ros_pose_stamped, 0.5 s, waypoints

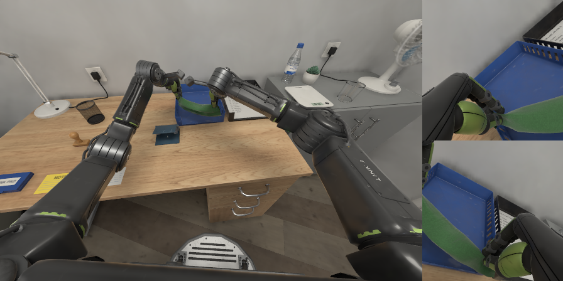R 664 20 864, 20 7 -98, 98 -7 20, 0, tips 14 39 125, 23 49 125, 5 50 125, -10 43 56, -22 42 51. L 727 199 863, 20 -11 -97, -98 7 -20, 0, tips 15 -40 126, 25 -50 126, 6 -51 125, -10 -43 56, -22 -42 51. Base. Camera 103 5 1230, 67 3 -74, 5 -100 0
right_pose: {position: {x: 0.6638, y: 0.0198, z: 0.8644}, orientation: {x: 0.724, y: 0.681, z: 0.100, w: 0.044}}
right_gripper: {position: 0.0000}
right_thumb: {thumb_x: 0.0140, thumb_y: 0.0388, thumb_z: 0.1250}
right_index: {index_x: 0.0227, index_y: 0.0493, index_z: 0.1253}
right_middle: {middle_x: 0.0052, middle_y: 0.0505, middle_z: 0.1252}
right_ring: {ring_x: -0.0100, ring_y: 0.0430, ring_z: 0.0560}
right_little: {little_x: -0.0220, little_y: 0.0419, little_z: 0.0510}
left_pose: {position: {x: 0.7270, y: 0.1988, z: 0.8630}, orientation: {x: -0.672, y: 0.732, z: -0.107, w: 0.036}}
left_gripper: {position: 0.0000}
left_thumb: {thumb_x: 0.0148, thumb_y: -0.0396, thumb_z: 0.1256}
left_index: {index_x: 0.0252, index_y: -0.0498, index_z: 0.1255}
left_middle: {middle_x: 0.0056, middle_y: -0.0507, middle_z: 0.1248}
left_ring: {ring_x: -0.0101, ring_y: -0.0427, ring_z: 0.0557}
left_little: {little_x: -0.0219, little_y: -0.0415, little_z: 0.0509}
base: {forward: 0.0000, left: 0.0000, turn_left: 0.000}

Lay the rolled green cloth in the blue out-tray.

right_pose: {position: {x: 0.6855, y: 0.0168, z: 0.8080}, orientation: {x: 0.722, y: 0.680, z: 0.111, w: 0.054}}
right_thumb: {thumb_x: 0.0189, thumb_y: 0.0734, thumb_z: 0.1082}
right_index: {index_x: 0.0188, index_y: 0.0335, index_z: 0.1179}
right_middle: {middle_x: 0.0049, middle_y: 0.0360, middle_z: 0.1167}
right_ring: {ring_x: -0.0104, ring_y: 0.0426, ring_z: 0.0559}
right_little: {little_x: -0.0213, little_y: 0.0410, little_z: 0.0509}
left_pose: {position: {x: 0.7497, y: 0.1959, z: 0.8076}, orientation: {x: -0.670, y: 0.732, z: -0.117, w: 0.047}}
left_thumb: {thumb_x: 0.0188, thumb_y: -0.0746, thumb_z: 0.1082}
left_index: {index_x: 0.0187, index_y: -0.0339, index_z: 0.1179}
left_middle: {middle_x: 0.0044, middle_y: -0.0371, middle_z: 0.1171}
left_ring: {ring_x: -0.0106, ring_y: -0.0423, ring_z: 0.0560}
left_little: {little_x: -0.0215, little_y: -0.0415, little_z: 0.0509}
base: {forward: 0.0000, left: -0.0001, turn_left: 0.000}
